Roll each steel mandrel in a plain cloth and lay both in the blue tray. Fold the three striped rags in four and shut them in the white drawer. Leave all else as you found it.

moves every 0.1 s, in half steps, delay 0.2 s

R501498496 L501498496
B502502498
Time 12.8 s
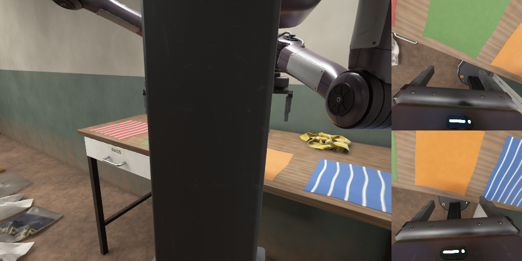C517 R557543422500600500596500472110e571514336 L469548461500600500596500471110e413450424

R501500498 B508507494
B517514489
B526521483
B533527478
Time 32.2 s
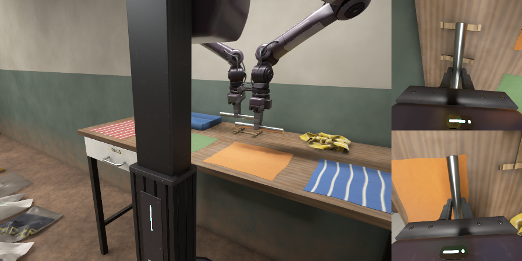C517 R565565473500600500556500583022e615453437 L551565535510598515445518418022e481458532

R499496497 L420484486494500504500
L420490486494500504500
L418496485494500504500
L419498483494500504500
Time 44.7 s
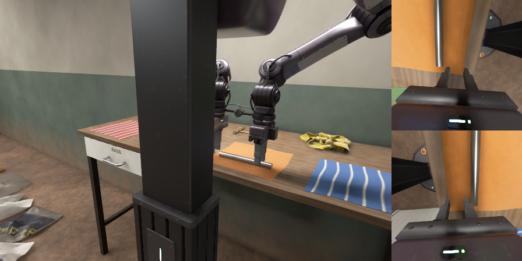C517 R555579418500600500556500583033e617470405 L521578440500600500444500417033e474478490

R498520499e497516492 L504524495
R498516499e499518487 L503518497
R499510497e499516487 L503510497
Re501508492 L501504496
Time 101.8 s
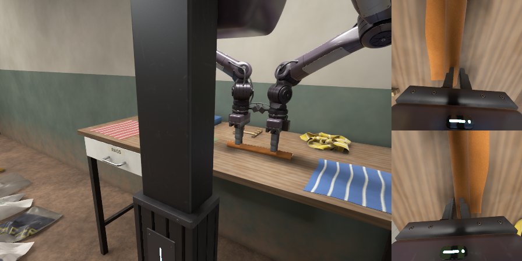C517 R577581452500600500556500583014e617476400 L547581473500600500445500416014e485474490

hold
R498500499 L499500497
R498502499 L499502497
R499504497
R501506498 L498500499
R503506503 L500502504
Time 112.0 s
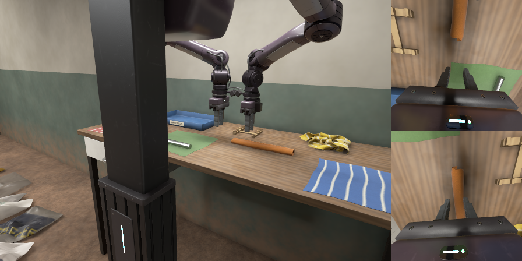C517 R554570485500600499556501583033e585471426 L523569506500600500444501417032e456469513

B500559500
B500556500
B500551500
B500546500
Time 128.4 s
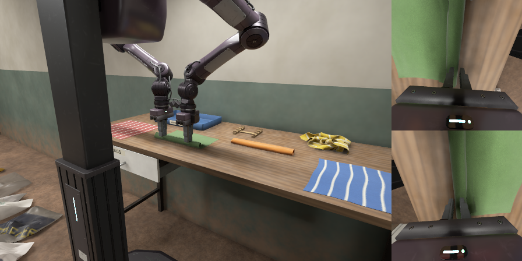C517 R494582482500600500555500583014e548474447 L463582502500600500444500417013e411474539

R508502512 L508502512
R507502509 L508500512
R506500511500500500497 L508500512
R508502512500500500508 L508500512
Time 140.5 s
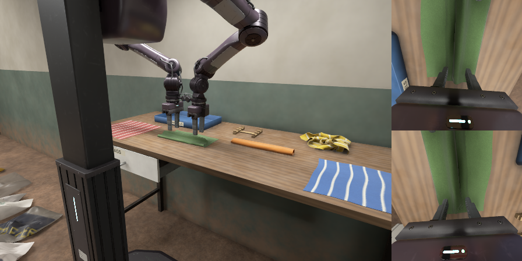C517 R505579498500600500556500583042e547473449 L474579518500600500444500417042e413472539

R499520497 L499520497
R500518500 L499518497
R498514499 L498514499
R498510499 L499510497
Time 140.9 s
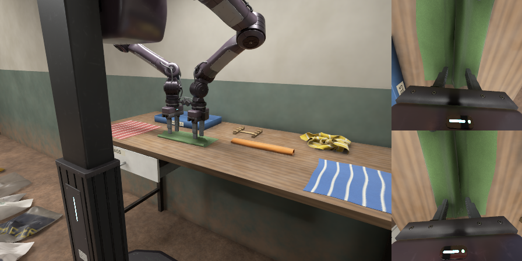C517 R505584498500600500556500583042e546475449 L474584518500600500444500417042e414474538

R499506497 L499506497
Re498496506
hold
hold
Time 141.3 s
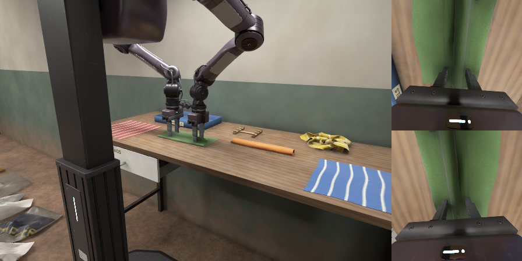C517 R505586498500600500556500583042e545475450 L474586518500600500444500417042e415475537

R499498497500500500460 L498498499500500500490
R499498497500500500460 L500498500500500500490
R500498500500500500460 L500498500500500500490
R500498500500500500463
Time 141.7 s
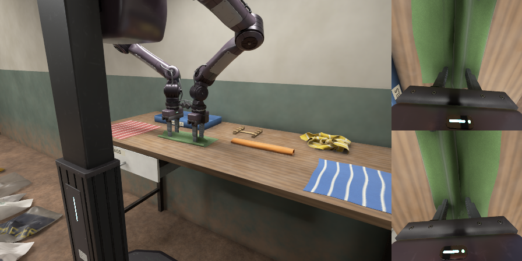C517 R505586498500600500556500583037e545475450 L474586518500600500444500417042e415475537

L499498497500500500490
L499498497500500500468
hold
hold
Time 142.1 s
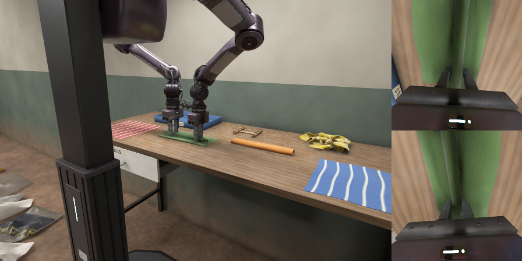C517 R505586498500600500555500583023e545475450 L474586518500600500444500417032e415475537

hold
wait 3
R499496497 L497496497
R498492495 L495492496
R494488493 L494488493500500500500
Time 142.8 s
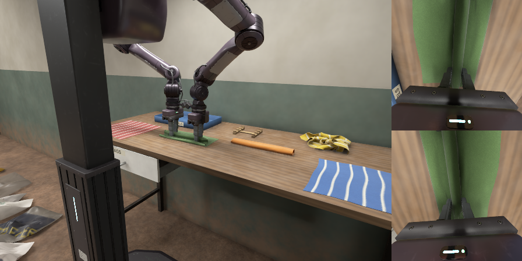C517 R505586498499600500555500583023e545475450 L474586518500600500444500417023e415475537

R494486489 L493486491
R491490484 L491490486e500492504
R488494480 L486492482
R485494477 L485494479
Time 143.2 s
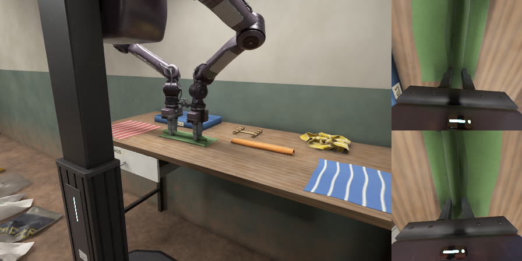C517 R503584496499600500555500583023e546474449 L473584516500600500444500417023e414474538

R485496477 L483496478
R485498477 L484496476
R485498477 L484498476
R485498477 L485498479
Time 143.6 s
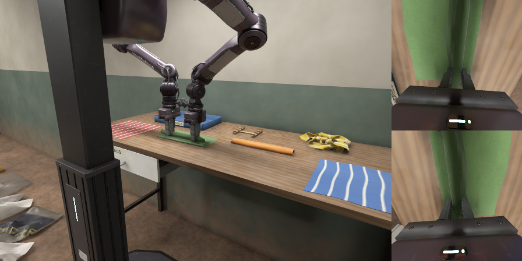C517 R500584491499600500555500583023e547475447 L470583511500600500444500417023e412475538

R485498477 L485498479
R484498476 L484498476
R485498477 L485498477
R485498477 L485496477
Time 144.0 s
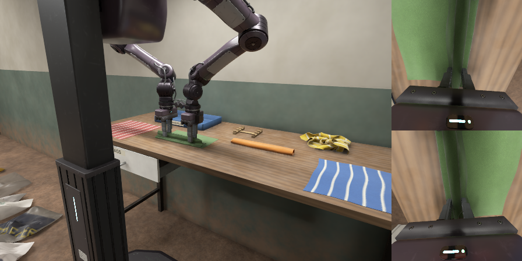C517 R497584487500600500555500583023e547476445 L467584507500600500444500417023e410476538

R485498477 L485496479
R484498476e500500500 L485498479
R485498477e499500502 L485498479
R487500480e498502499 L486500482
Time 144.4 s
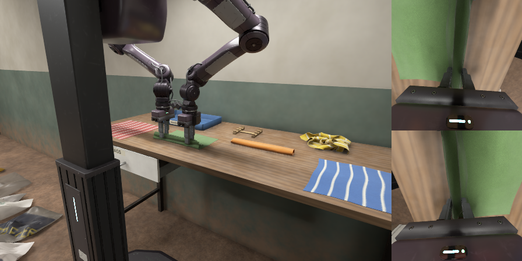C517 R494584482499600500556500583023e548477444 L464584502500600500444500417023e409477538

R490502483 L489502485
R493504486 L492504488
R494506489 L493506491
R497506492 L496506494
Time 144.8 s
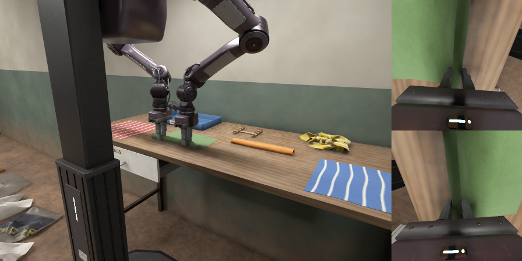C517 R492585479500600500556500583023e547478443 L461585499500600500444500417023e408478537

R498504495 L497502497
hold
hold
hold
hold
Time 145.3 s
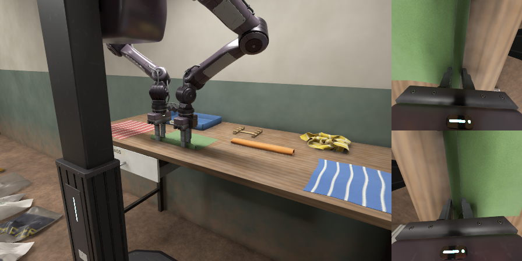C517 R491586478499600500556500583023e547479443 L461586498500600500444500417023e408478537

R499498497500500500506 L499498497500500500506
hold
R499500497501498498510 L498500499500500500510
R499500497501498498506 L498500499500500500506
R499500497500500500500
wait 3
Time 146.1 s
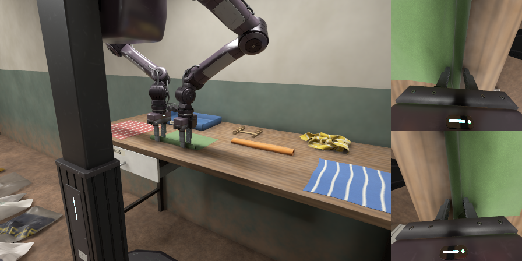C517 R491586478500600500555500583030e547479443 L461586498500600500444500417033e408479537

hold
L499498497
R499496497 L499496497
R499492497 L499492497
R500484500 L500486500
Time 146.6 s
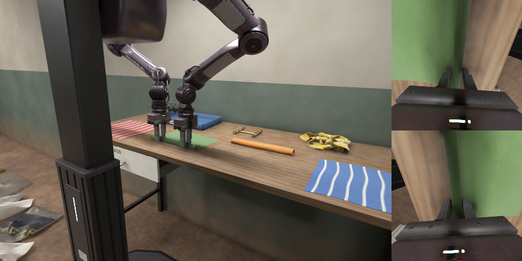C517 R491586478500600500555500583029e547479443 L461586498500600500444500417029e408479537

R500478500 L500478500
R499476497500500500496 L499474497500500500496e503486508
R497476497 L497476497
R496482494500500500489 L496484494500500500489
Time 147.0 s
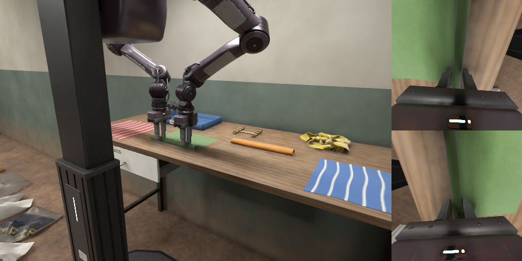C517 R491583478500600500555500583029e548478443 L461583498500600500444500417029e407477537

R495490491 L495490491
R492494488501500498486 L492496488500500500492
R492498488 L492498488
R495500491 L493500491
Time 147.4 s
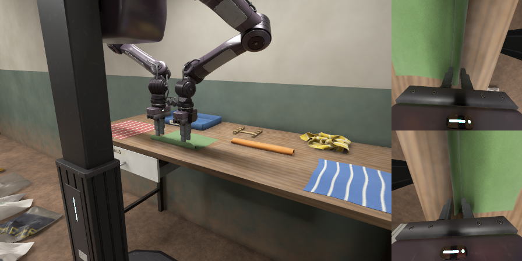C517 R491579477500600500555500583015e549477443 L460579497500600500444500417015e407476538

R496500494
R497504497 L499504497
R499510497 L499508497
R501510498 L499510497
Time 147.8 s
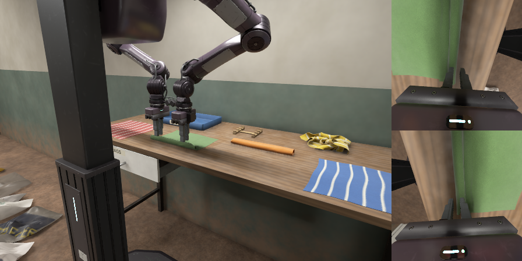C517 R490579475501600501555499583015e548477443 L459579496500600500444500417015e407476538

R499508497 L498508499
R498506499 L498506499
hold
hold
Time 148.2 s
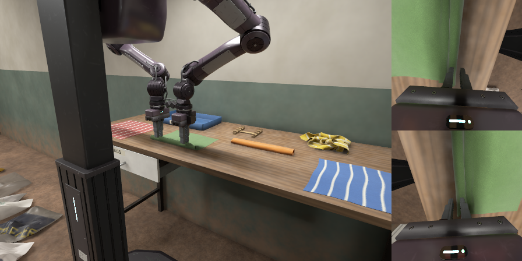C517 R490582475500600500555499583015e548478442 L459582496500600500444500417015e407477537

R499498497
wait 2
R500502500
R500504500
R499504497 L499502497
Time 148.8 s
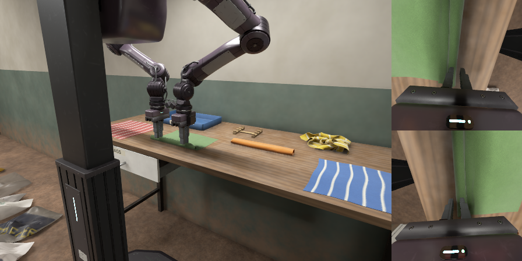C517 R490582475501600501555499583015e548478442 L459582496500600500444500417015e407477537

hold
hold
R500504500 L501500503
R504504506 L506500507
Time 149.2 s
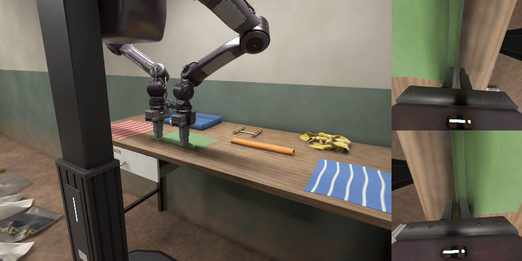C517 R490582475501600501555499583015e548478442 L459582496500600500444500417015e407477537

R507502509 L508502512500498500500
R508502512 L508502512
R508504512 L506500511
R507504509 L506502511
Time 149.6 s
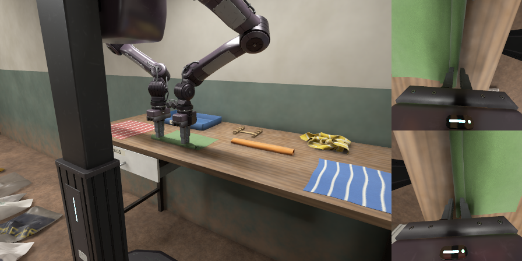C517 R491582478501600501555499583015e548478443 L461582498500600500445500417015e407477538

R507502509 L506502511
R507502509 L506500511
R506502511 L509500510
R506500511 L509500510
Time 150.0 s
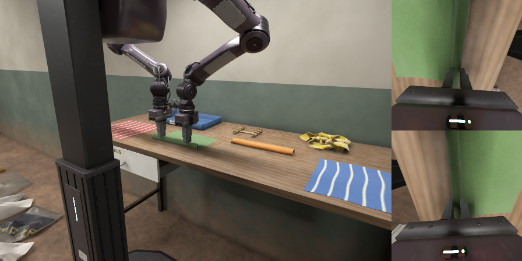C517 R493583480501600500555499583015e548477443 L462582501500600500445500417015e408477538

R508502512 L508500512
R508504512500500500497 L507502514
R510504513 L507502514
R512504513 L509504514
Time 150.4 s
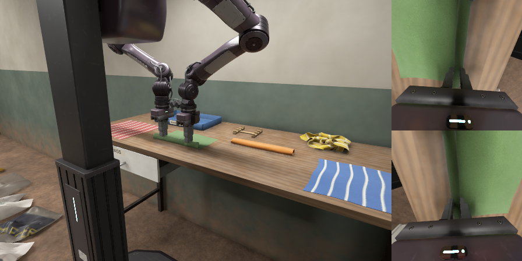C517 R494582483500600500555500583016e548477444 L464582503500600500445500417015e409476538

R511504515 L509504514
R512506513 L507504514
R508506507 L503504508
R504506501
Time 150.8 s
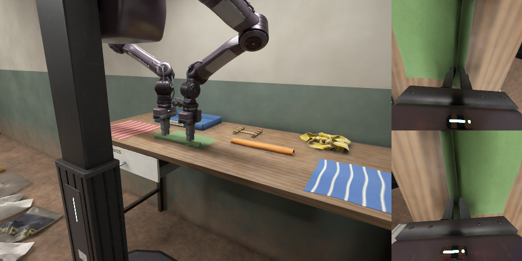C517 R496582486500600500555500583013e548476445 L466582506500600500445500417015e410475538

hold
R501506498501500498503
hold
hold
hold
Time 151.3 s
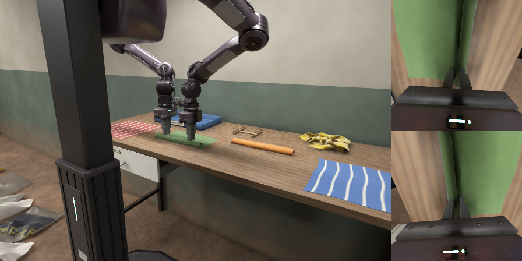C517 R497582486500600500555500583013e547476445 L467582507500600500445500417015e410475538

R501506496500500500500
L498504499
hold
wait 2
L497496497
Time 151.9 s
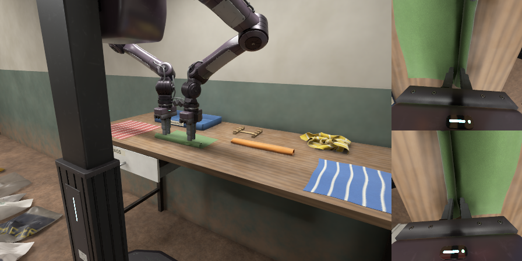C517 R497582487500600500555500583016e548476445 L467582507500600500445500417015e410475538

L495488496
L492486488
L487488478
R500506496 L483496472
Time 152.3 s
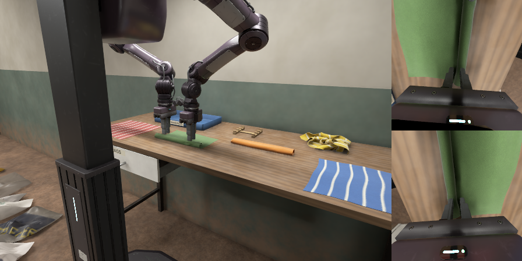C517 R497582487500600500555500583016e548476445 L466580506500600500445500417015e409475539

L482506474
L487512484
L495512496
L500510500
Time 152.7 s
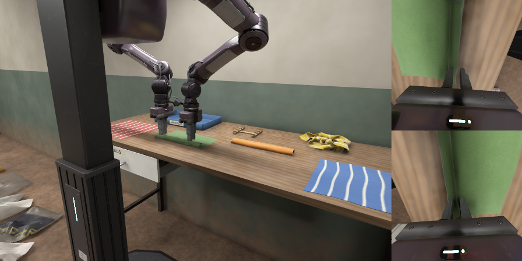C517 R497582486500600500555500583016e548476445 L463581501500600500445500417015e407476538

L501506498
L499504497
R501504496
R501498498
R500490496
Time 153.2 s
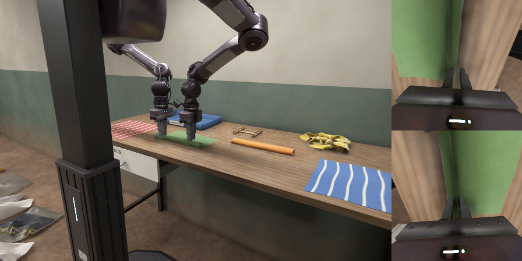C517 R497582486500600500555500583016e548476445 L463582501500600500445500417015e408477538

R493486486
R485488477
R481498473
R482506474
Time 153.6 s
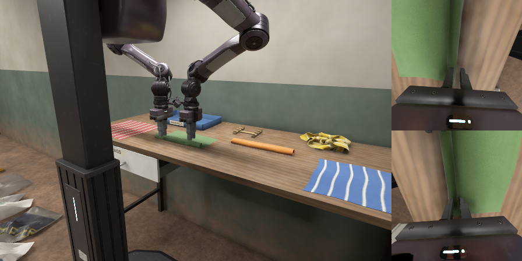C517 R496580485500600500555500583016e548476444 L463582501500600500445500417015e408477538

R490510483
R496512494
R500510500
R500506500
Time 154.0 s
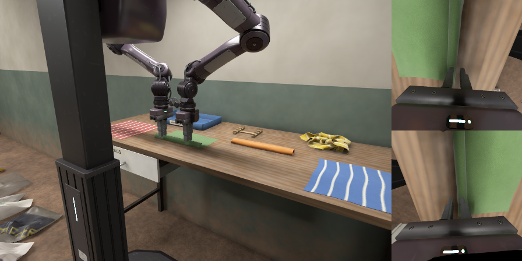C517 R493581480501600500555500583016e548477443 L463582501500600500445500417015e408477538

hold
R499506497
hold
hold
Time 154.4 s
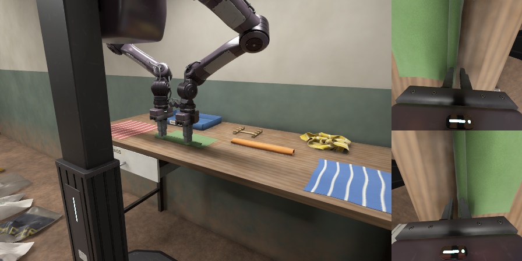C517 R493582481501600500555499583016e548477443 L463582501501600500445501417015e408477538

R501504503 L500504500
R504504506 L504504506
R506504511 L506502511
R508502512 L508502512
R510502513 L508502512
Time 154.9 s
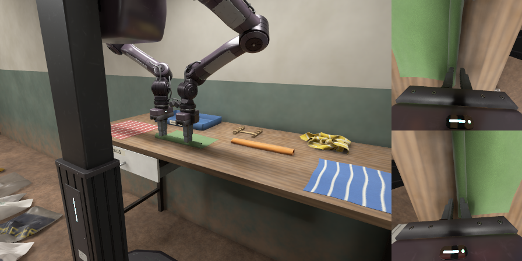C517 R494582481501600500555499583016e548477443 L463582502501600500445501417015e408477538

R508502512 L506502511
R508502512 L508502512
R508502512 L508500512
R508502512 L508500512
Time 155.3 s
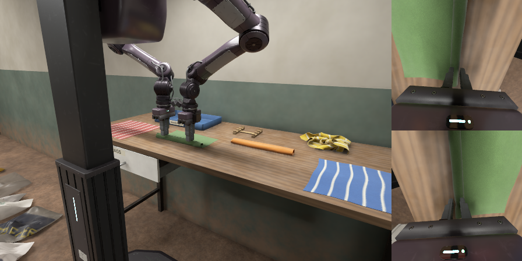C517 R496582485500600500555500583016e548477444 L465582505500600500445500417015e409476538

R508502512 L508500512
R508500512 L508502512
R508500512 L508502512
R508502512 L506504511
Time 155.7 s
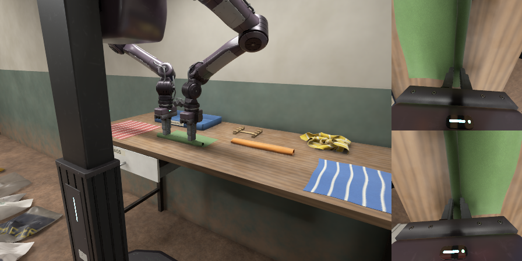C517 R498582488500600500555500583016e547476445 L467582508500600500445500417015e410476538

R509504514 L508504512
R509506514 L508504512
R509506514 L508504512
R507506509 L505502509
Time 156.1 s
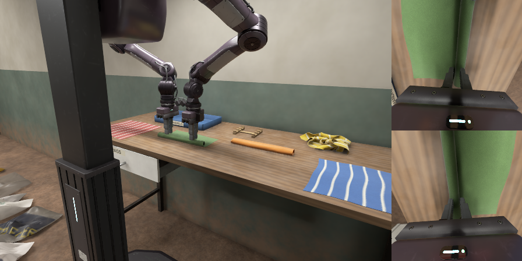C517 R500582491500600500555500583016e547476446 L469582511500600500445500417015e411475538

hold
L500502500
hold
hold
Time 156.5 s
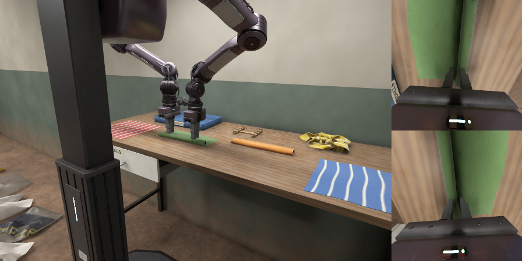C517 R501582492500600500555500583016e547476447 L471582513500600500445500417015e411475538

L498494499
L497486497
L492484488
L484490476
L481498471
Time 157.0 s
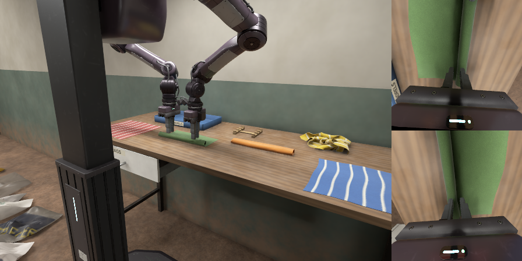C517 R501582493500600500555500583016e547476447 L470580512500600500445500417015e410474539

L482506474
L489510485
L494512493
L499510497
